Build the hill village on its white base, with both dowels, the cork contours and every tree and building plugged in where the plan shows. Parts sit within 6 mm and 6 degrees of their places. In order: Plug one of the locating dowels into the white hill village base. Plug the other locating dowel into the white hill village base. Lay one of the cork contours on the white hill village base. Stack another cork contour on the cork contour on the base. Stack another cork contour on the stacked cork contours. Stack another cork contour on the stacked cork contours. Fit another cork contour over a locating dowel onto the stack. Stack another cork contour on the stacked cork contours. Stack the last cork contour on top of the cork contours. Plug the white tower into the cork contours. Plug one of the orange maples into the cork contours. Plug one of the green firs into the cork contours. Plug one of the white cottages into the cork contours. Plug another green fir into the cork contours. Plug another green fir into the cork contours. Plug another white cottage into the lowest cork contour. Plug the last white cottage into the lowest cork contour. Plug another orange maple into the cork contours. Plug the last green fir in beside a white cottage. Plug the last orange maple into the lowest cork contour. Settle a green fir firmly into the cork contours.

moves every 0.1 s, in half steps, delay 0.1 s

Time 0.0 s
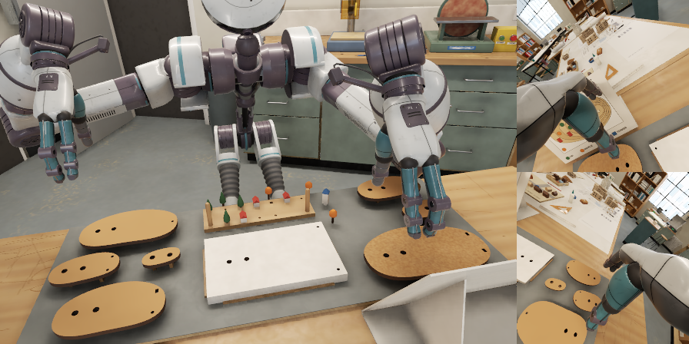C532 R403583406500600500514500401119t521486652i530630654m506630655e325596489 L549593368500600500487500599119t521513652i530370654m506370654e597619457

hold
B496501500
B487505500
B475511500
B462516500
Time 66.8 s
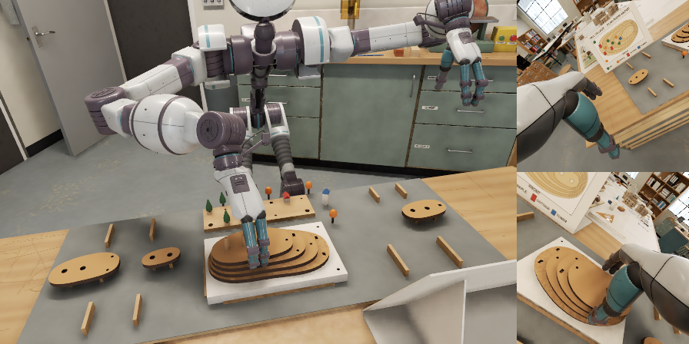C532 R488637398501600500526500403103t521496653i530619655m506621654e387591492 L634593494500600500487500599119t521514652i530370654m506370654e672574622

R427464497t500505501i500497501m500498501
R401478493t500501500i500499500m500498500e437486539
R387494491e434490544
R384506493500500500500
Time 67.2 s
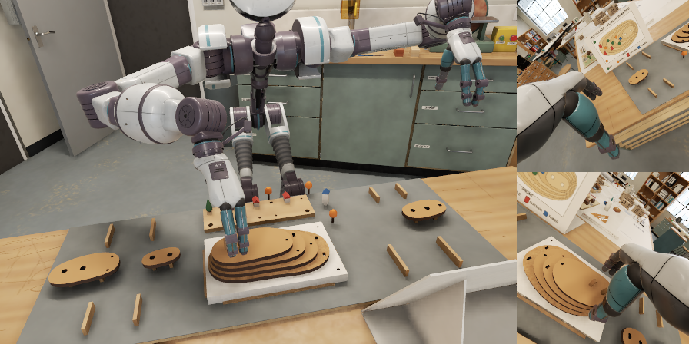C532 R475629397501600500526500403095t522501654i530616655m506617655e379587497 L635593494500600500487500599119t521514652i530370654m506370654e672574622

R385510494
R386512493
R385514492
R386518493
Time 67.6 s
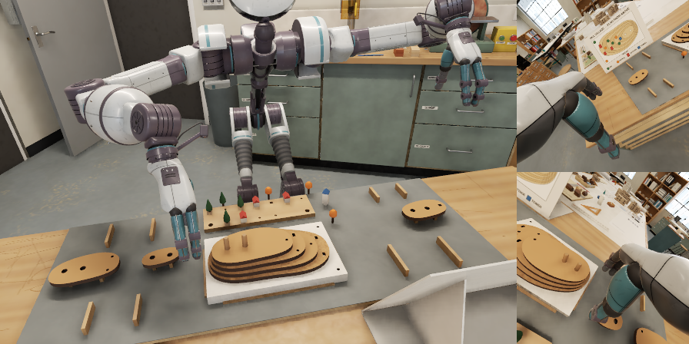C532 R451631396501600500526499403095t522500653i530616654m506616654e366588508 L634593494500600500487500599119t521514652i530370654m506370654e672574622

R386520493
R386520493e459496542
R386520493
R386522493499502502500
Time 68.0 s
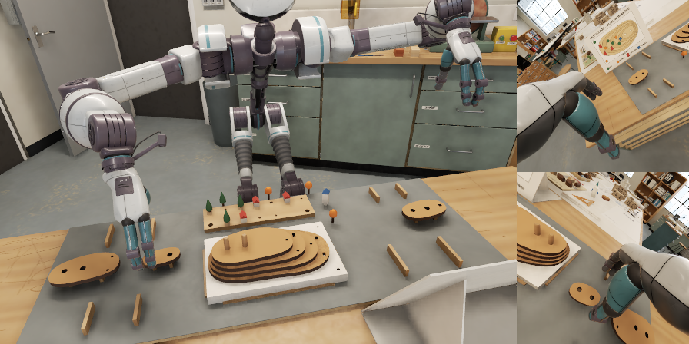C532 R427635395501600500526500403095t522500653i530616654m506616654e357589517 L634593494500600500487500599119t521514652i530370654m506370654e672574622

R389524492
R400522495
R412518494
R431514494
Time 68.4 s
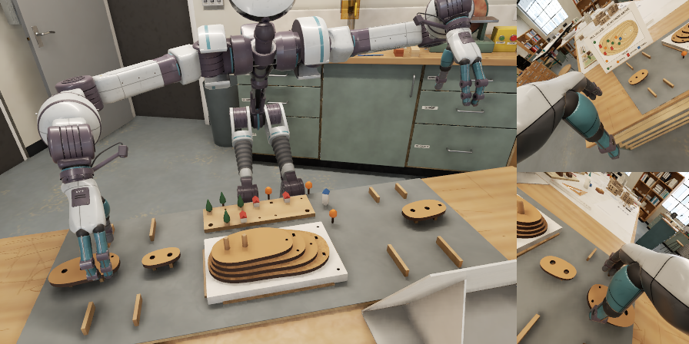C532 R404639394500600500526500403095t522500653i530616654m506616654e351590525 L634593494500600500487500599119t521514652i530370654m506370654e672574622

R451512498e492490509
R474508499
hold
hold
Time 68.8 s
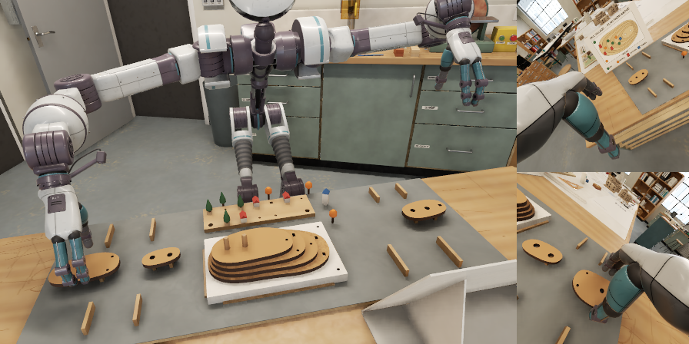C532 R393642394500600500525500403095t522500653i530616654m506616654e349589528 L634593494500600500487500599119t521514652i530370654m506370654e672574622

hold
R500512500
R502526501
R502530501e500500500
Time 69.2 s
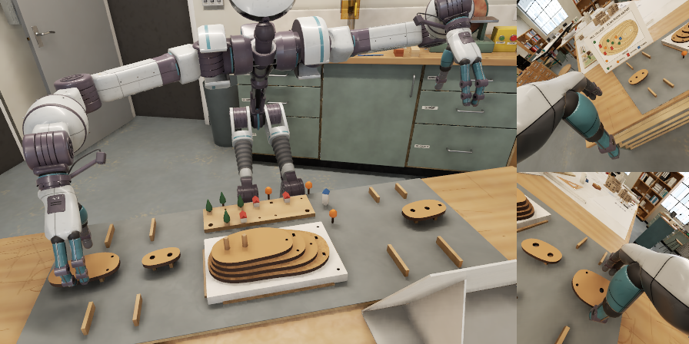C532 R393643394500600500525500403095t522500653i530616654m506616654e349589528 L634593494500600500487500599119t521514652i530370654m506370654e672574622

R502526501
hold
hold
R500500500
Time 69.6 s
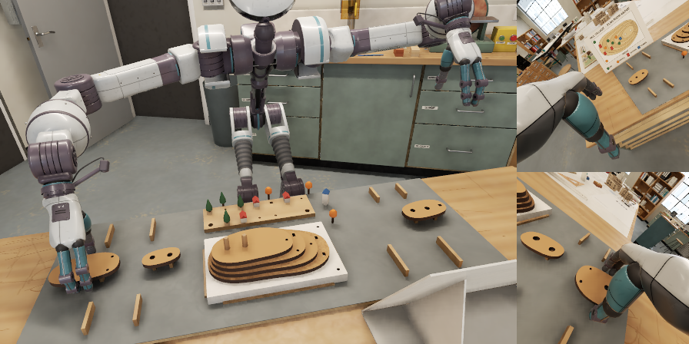C532 R393648394500600500525500403095t522500653i530616654m506616654e349589528 L634593494500600500487500599119t521514652i530370654m506370654e672574622

hold
Rt500502500i500497500m500498500
Rt500505500i500493500m500495500
Rt500505500m500495500
Rt500505500i500494500m500495500
Rt500505500i500494500m500495500
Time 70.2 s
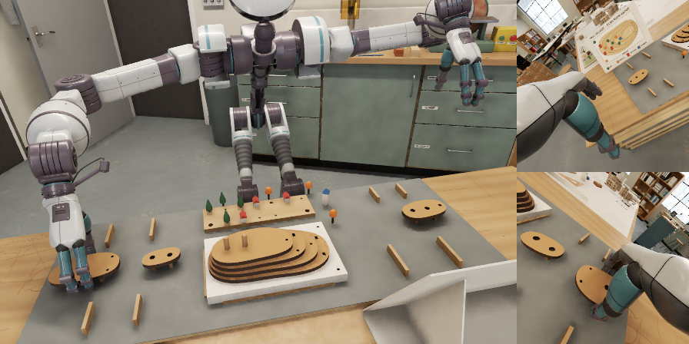C532 R393648394500600500525500403085t522505653i530610654m506611654e349589528 L634593494500600500487500599119t521514652i530370654m506370654e672574622

Rt500505500i500494500m500495500
Rt500505500i500494500m500495500
Rt500499500i500500501m500499500
Rt500505500i500496500m500499500
Rt500512500i500493500m500498500
Rt500517500i500490500m500496500
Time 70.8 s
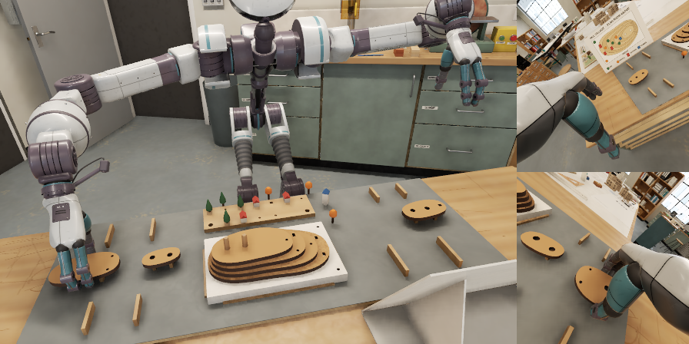C532 R393648394500600500525500403078t522507653i530605655m506606654e349589528 L634593494500600500487500599119t521514652i530370654m506370654e672574622

hold
Ri500489500m500495500
Rm500494499
Rt501515499
R500498500
R500482500
R504460501
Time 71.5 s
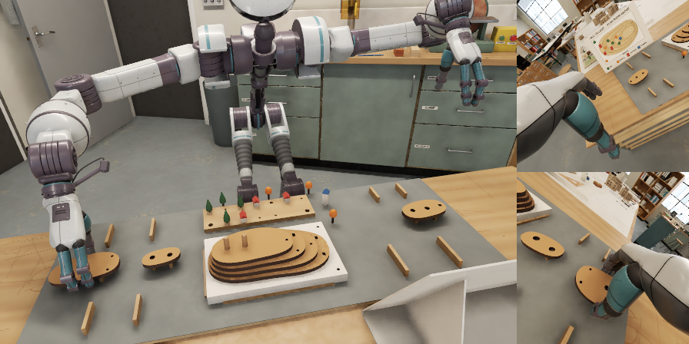C532 R393648394500600500525500403076t521509653i530605655m506606654e349589528 L634593494500600500487500599119t521514652i530370654m506370654e672574622

R523442501501498503500
R548434504
R579440505502500501500
R595448506e521480473
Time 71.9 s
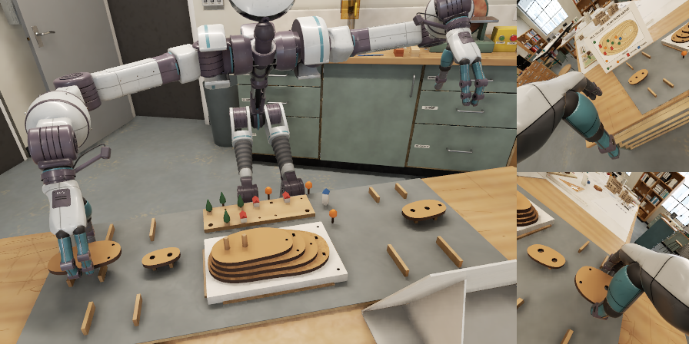C532 R398637394499600500526500403076t521509653i530605655m506606654e350587526 L634593494500600500487500599119t521514652i530370654m506370654e672574622

R605458506e528478463
R604460508502500501500
R608468508
R608468508502500501500
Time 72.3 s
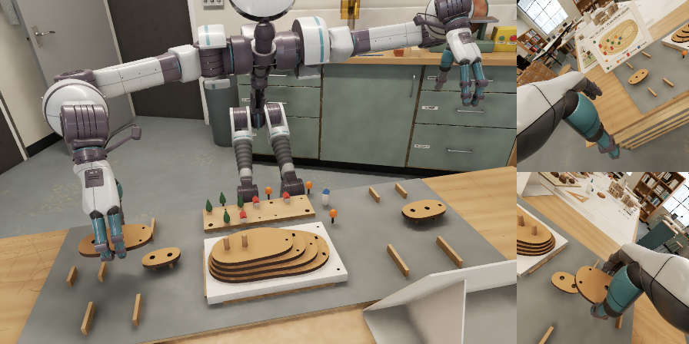C532 R419628395499600501526501403076t521509653i530605655m506606654e355583520 L634593494500600500487500599119t521514652i530370654m506370654e672574621

R608474508503500502500
R611476508
R611480508t502516500m500495500e551484453
R611482508503498499500e552482456
